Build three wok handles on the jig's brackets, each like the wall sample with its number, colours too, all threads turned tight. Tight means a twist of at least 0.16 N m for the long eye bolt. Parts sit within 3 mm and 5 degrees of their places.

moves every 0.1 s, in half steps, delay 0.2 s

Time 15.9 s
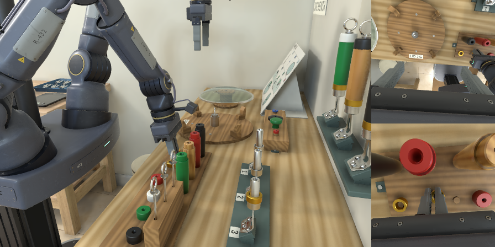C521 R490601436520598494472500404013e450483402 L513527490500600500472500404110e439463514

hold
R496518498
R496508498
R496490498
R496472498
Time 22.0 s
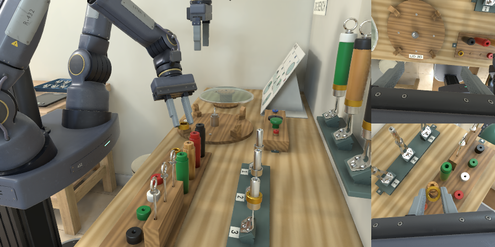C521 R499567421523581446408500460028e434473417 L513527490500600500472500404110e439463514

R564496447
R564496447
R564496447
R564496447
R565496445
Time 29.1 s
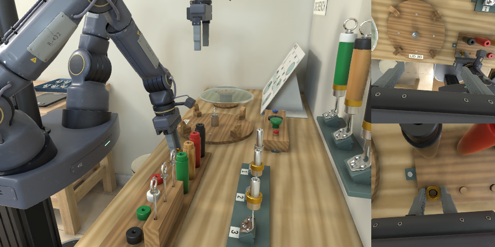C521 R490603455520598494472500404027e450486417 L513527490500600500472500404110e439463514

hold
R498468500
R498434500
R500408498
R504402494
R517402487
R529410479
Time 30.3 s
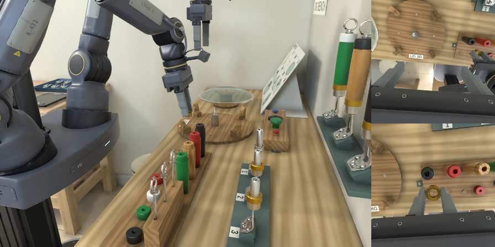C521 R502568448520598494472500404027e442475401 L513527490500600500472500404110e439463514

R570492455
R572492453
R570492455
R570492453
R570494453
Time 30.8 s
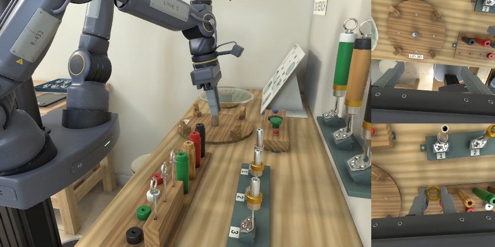C521 R521565435520598494472500404027e449481396 L513527490500600500472500404110e439463514

R572492453
R570494455
R562494461
R550494466
R527496479
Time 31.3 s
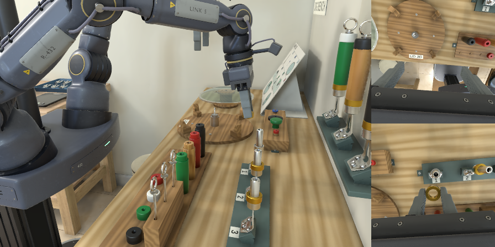C521 R541563423519598494472500404027e458492394 L513527490500600500472500404110e439463514

R506500492
hold
hold
R498500500
hold
R498512500
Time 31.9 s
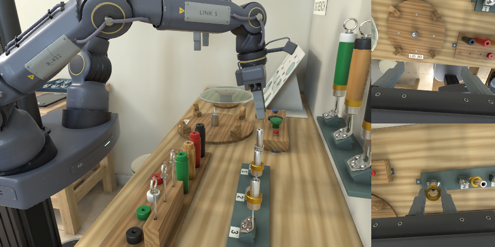C521 R546562420520598494472500404027e462497395 L513527490500600500472500404110e438463515

R498534500
R498548500
R498546500
R496544500
R496548498
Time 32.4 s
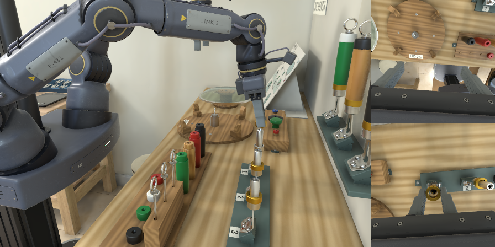C521 R547569420520598494472500404027e463499395 L513527490500600500472500404110e439463515

R498554500
R498546500
R498532500
R498514500
hold
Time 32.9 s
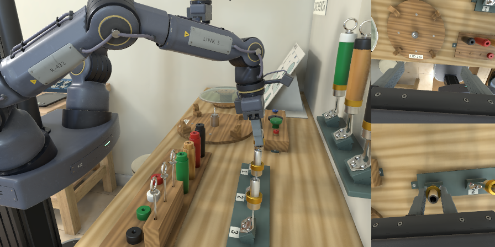C521 R546581420520598494472500404027e465502395 L513527490500600500472500404110e439463514

hold
R498504500500500500514
hold
hold
hold
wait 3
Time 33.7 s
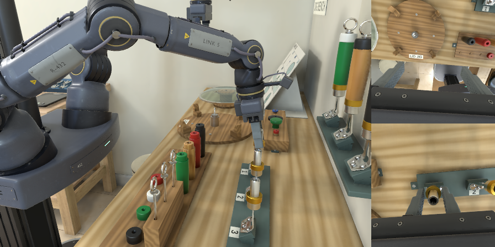C521 R546582420520598494472500404041e465503395 L513527490500600500472500404110e439463514

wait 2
R498470498500500500504
R496436500e488480493
R488412505e482470495
R477410511
R457426530
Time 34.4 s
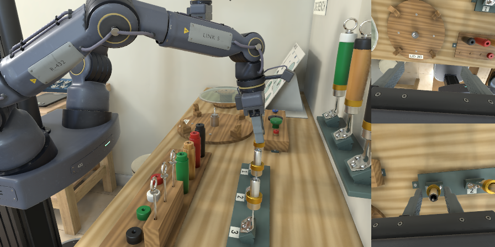C521 R546576420520598494472500404041e464501395 L513527490500600500472500404110e439463515

R436456547
R423488557
R421514561
R419530562
R421532559
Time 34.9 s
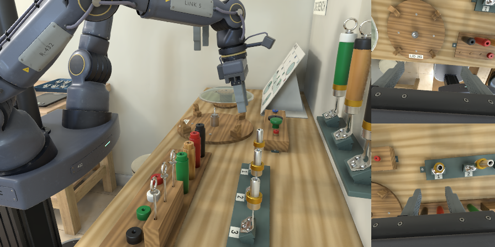C521 R534560430520598494472500404045e455488396 L513527490500600500472500404110e439463515

R421534557
R423538555
R446546538
R471550519
R488536505
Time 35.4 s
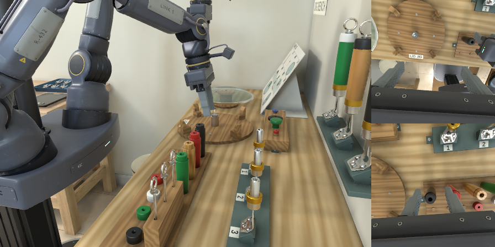C521 R514568446520598494472500404045e448481402 L513527490500600500472500404110e439463514

hold
hold
hold
R498526500
R498550502
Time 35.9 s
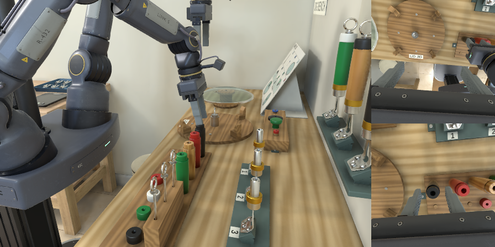C521 R510575448520598494472500404045e448482404 L513527490500600500472500404110e439463514

R496562500
R498556500e520522503
R498554498e520522503
R496550498502500500460
R496530500500500500460
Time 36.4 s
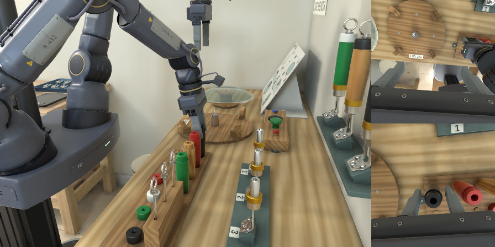C521 R510588449520598494472500404045e452486406 L513527490500600500472500404110e439463514

R498512500500500500460
R500502500500500500464
R498502498
hold
hold
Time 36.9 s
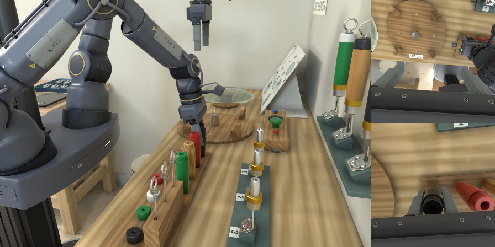C521 R510593449520598494472500404030e455489408 L513527490500600500472500404110e439463514

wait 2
R498466500
R498430498
R498404496
R498396490
R503400476
R508410458
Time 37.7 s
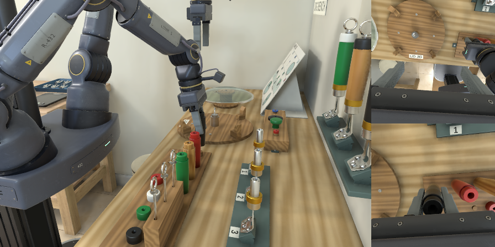C521 R510581448520598494472500404030e451484405 L513527490500600500472500404110e439463514

R513428437
R515446423
R518466417
R520478413
R518488411
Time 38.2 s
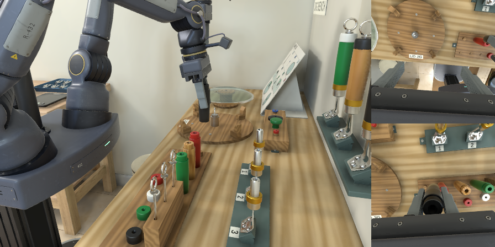C521 R512560438520598494472500404030e443476394 L513527490500600500472500404110e439463514

R518492413e492502452
R518494411
R518492413
R518492413
R518492411
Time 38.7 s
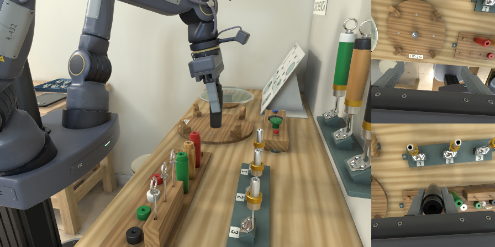C521 R518555413519598494472500404030e440476382 L513527490500600500472500404110e439463514

R518492411
R518492413
R520494413
R518494413
R518492413
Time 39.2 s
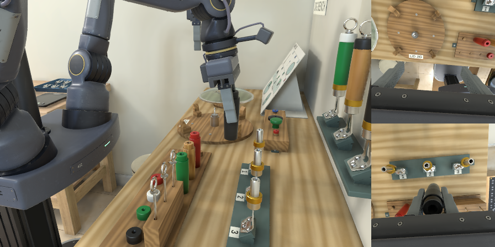C521 R523553392519598494472500404030e439478372 L513527490500600500472500404110e439463514

R518492415
R515494423
R513494435
R508496460
hold
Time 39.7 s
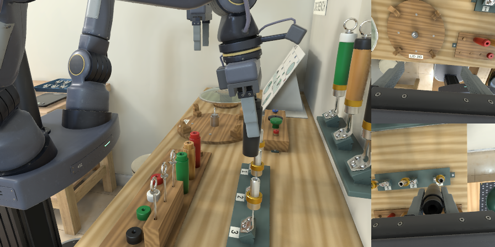C521 R529550367519598494472500404030e440482365 L513527490500600500472500404110e439463515

hold
hold
hold
hold
R496502502
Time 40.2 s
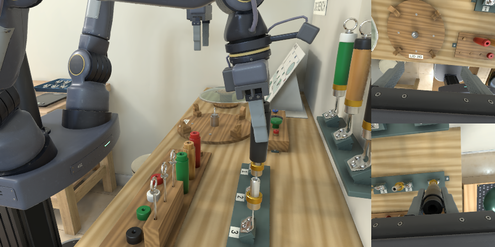C521 R531550362520598494472500404030e441483364 L513527490500600500472500404110e439463515

hold
R498500502
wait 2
R498524500
R498546500
R498552500500500502500
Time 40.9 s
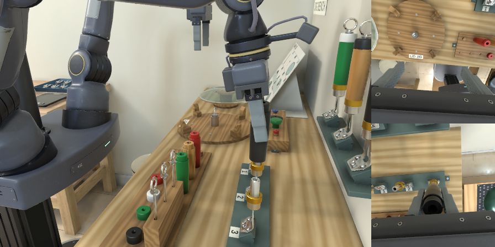C521 R531550362520598494472500404030e441483364 L513527490500600500472500404110e439463515

R498546500
R498546500
R498544500
R498544500
R498536500e507514488
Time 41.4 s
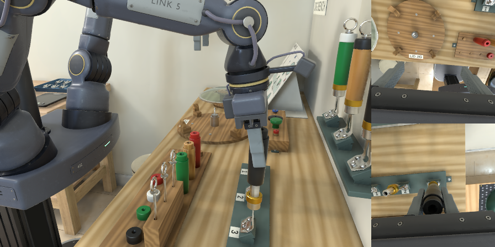C521 R531563362518598494472499404030e444486363 L513527490500600500472500404110e439463514

R500520500e504510490
R500508500e502504496
Re502502500
hold
R500506500502500500513
hold
